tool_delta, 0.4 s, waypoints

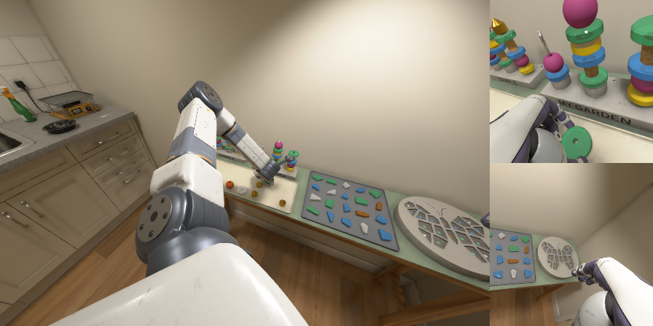R 365 186 138, 0 100 0, 89 0 46, 96, tips 15 -12 123, 21 106 124, 4 106 125, -13 107 122, -28 104 102. L 122 590 581, 31 94 12, 37 0 -93, 26, tips 15 -18 124, 16 -75 125, 7 -43 69, -10 -41 60, -21 -40 55. Base. Head 63 40. Camera 610, 0 64 77, 100 0 0

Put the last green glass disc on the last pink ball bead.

R500500500 L505500487500500500486t501491499i501509499m500500496r500499497l500499497 B500500500 E500500
